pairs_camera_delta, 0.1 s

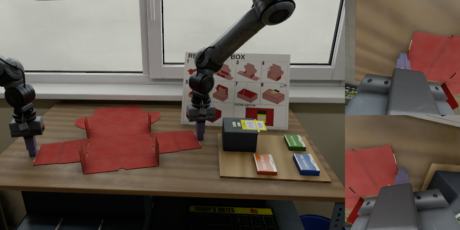R 102 78 1176, 1 92 40, 98 -8 16, 0. L -478 127 1085, 1 91 41, 98 -8 15, 0. Base. Camera 561, -1 -91 -41

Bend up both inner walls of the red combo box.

R: position x=-3 y=+1 z=+1 | L: position x=+3 y=+1 z=+0 rotation rx=+0.1 ry=+0.0 rz=+0.0 grip=+1
